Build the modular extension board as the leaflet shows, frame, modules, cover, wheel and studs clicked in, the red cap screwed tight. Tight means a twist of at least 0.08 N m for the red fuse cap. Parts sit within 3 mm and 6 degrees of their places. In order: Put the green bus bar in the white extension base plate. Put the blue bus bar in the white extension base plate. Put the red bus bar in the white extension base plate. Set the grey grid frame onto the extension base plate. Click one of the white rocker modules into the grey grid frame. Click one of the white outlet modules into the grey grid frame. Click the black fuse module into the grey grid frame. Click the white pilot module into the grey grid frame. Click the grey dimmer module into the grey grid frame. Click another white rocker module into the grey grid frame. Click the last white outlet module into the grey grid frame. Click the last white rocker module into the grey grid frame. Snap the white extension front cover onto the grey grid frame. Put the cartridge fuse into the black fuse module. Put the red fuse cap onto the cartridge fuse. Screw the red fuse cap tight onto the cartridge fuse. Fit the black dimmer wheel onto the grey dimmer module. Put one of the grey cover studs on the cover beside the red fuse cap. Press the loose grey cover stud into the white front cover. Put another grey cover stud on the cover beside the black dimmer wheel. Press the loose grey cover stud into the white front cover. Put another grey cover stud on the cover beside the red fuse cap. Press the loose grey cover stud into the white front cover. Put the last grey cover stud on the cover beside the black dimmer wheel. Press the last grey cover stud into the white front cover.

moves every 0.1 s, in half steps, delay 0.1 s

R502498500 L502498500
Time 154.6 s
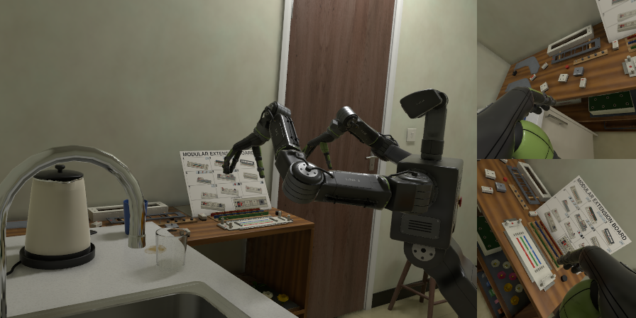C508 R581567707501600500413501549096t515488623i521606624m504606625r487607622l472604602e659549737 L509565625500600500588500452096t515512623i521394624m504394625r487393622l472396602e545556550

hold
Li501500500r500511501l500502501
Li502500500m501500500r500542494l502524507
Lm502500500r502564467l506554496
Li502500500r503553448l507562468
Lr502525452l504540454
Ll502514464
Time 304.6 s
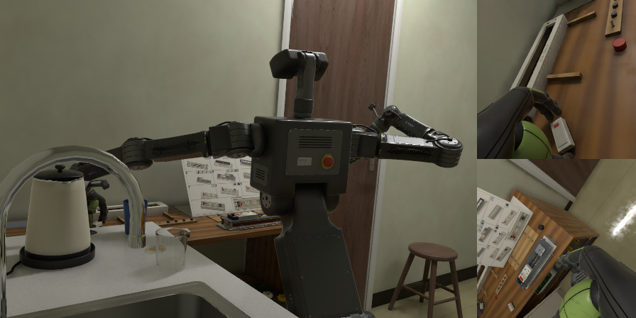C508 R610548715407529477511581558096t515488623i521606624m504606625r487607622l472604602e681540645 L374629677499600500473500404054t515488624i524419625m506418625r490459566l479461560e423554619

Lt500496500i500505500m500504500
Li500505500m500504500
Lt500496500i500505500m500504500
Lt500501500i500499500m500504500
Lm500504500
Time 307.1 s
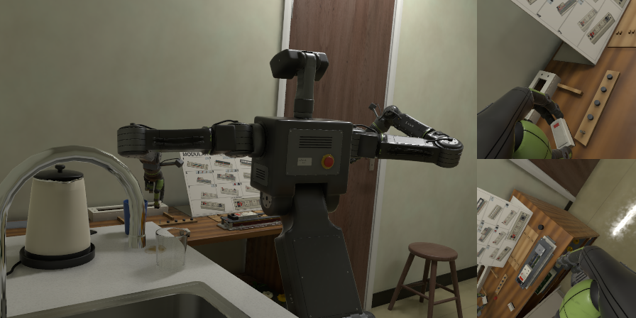C508 R610548715407529477511581558096t515488623i521606624m504606625r487607622l472604602e681540645 L432609694499600500503500400038t515480624i524427625m506426625r490458556l478459552e424541598

L619498537502480498500e493518581
L619500537500480500500e496528596
L619498537500480500500e503530613
L618498535500480500500
L618498535500480500500
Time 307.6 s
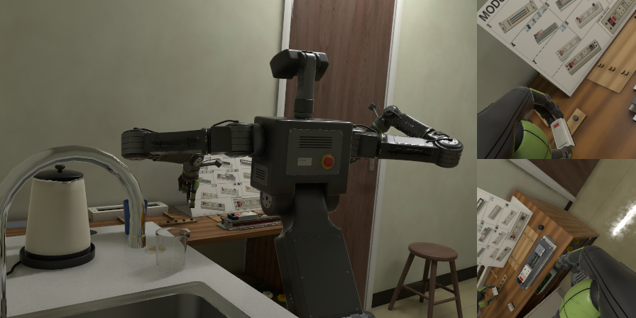C508 R610548715407529477511581558096t515488623i521606624m504606625r487607622l472604602e681540645 L464610704500600500521500402038t515480624i524427625m506426625r490458556l478459552e422547621

L618498535500480498500
L618498535500480498500e563536641
L618500535500482500500e583532639
L618498535500482500500e597532628
L618498535500480500500e609530616
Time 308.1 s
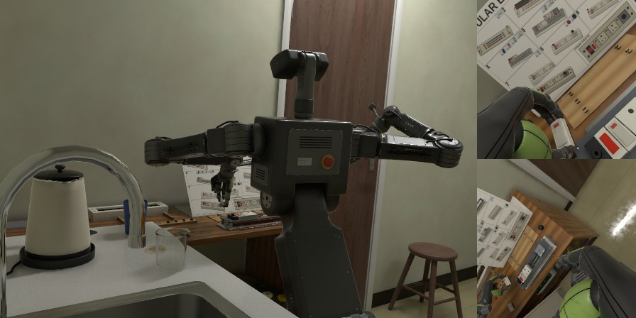C508 R610548715407529477511581558096t515488623i521606624m504606625r487607622l472604602e681540645 L496610714500600500538500408038t515480624i524427625m506426625r490458556l478459552e436557658

L616504531500482500500e618528600
L609512529500484500500e616528578
L588524524500486500500e597528553
L549538513502492500500e559526524
L514538501
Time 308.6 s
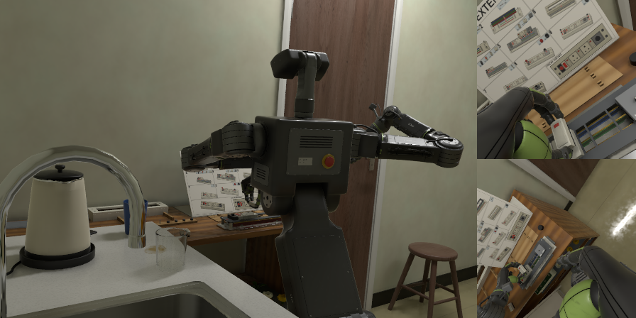C508 R610548715407529477511581558096t515488623i521606624m504606625r487607622l472604602e681540645 L525613723500600499553500415038t515480624i524427625m506426625r490458556l478459552e465565681

L500520498
hold
hold
hold
hold
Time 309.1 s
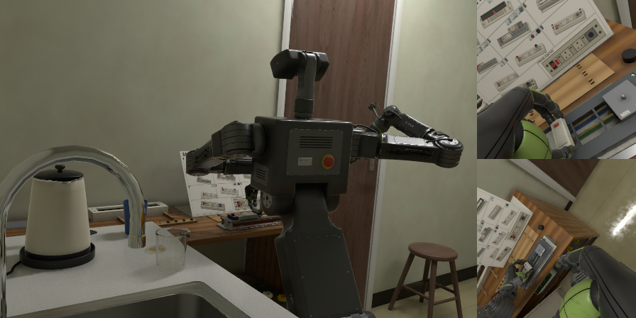C508 R610548715407529477511581558096t515488623i521606624m504606625r487607622l472604602e681540645 L527618724500600500554500416038t515480624i524427625m506426625r490458556l478459552e467568681

L498498498
hold
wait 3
L498498498
L497498496t505462486r500499499l500500499
hold
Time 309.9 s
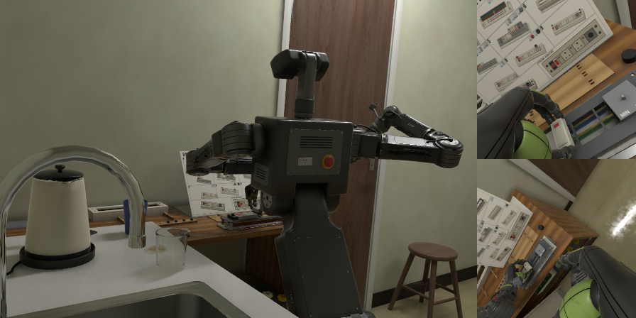C508 R610548715407529477511581558096t515488623i521606624m504606625r487607622l472604602e681540645 L527618724500600500553500415038t515480624i524427625m506426625r490458556l478459552e467568681

hold
hold
L500500498
L500502498
L500506498
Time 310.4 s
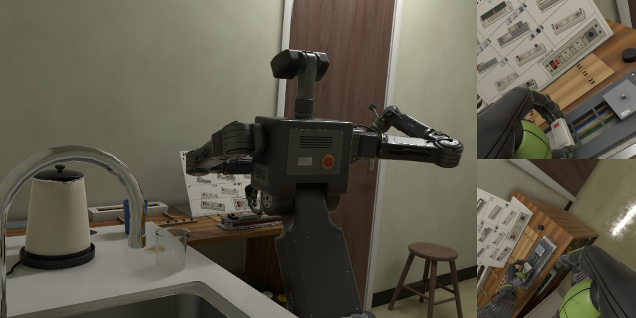C508 R610548715407529477511581558096t515488623i521606624m504606625r487607622l472604602e681540645 L527618724500600500553500415038t516480624i524427625m506427625r490457556l478459551e467568681

L500508498
L500516498
L498524498
L498528498
L498528498
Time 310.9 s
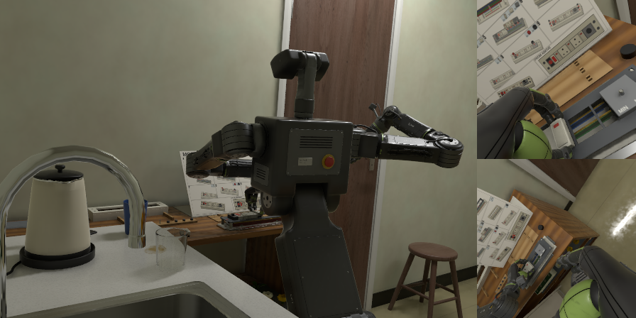C508 R610548715407529477511581558096t515488623i521606624m504606625r487607622l472604602e681540645 L527622724500600501553501415038t516480624i524427625m506427625r490457556l478459551e467569681

L499526496
hold
hold
L500508498t501479495i499510498m500510497
L500500498t501500500i500500501m500501500
L500498498t500502500i500498500m500498500
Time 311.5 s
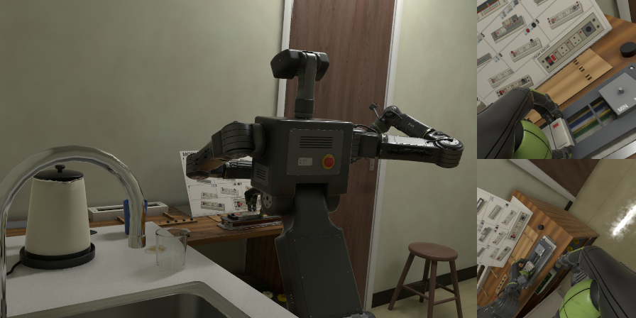C508 R610548715407529477511581558096t515488623i521606624m504606625r487607622l472604602e681540645 L527623724500600501554501416039t515481624i524427625m506427624r490457556l478459551e468571680

L499492496t500504500i500496500m500496500
L497468496t500510500i500490500m500490500r500501502l500501501e495480507
L485446497500506500500t500509500i500489500m500489500r500502506l501502505
L444450494500528500500t500505500i500494500m501494500r500501504l501501504
L402470488500552500500i499500500m501500500r500503504l501502504
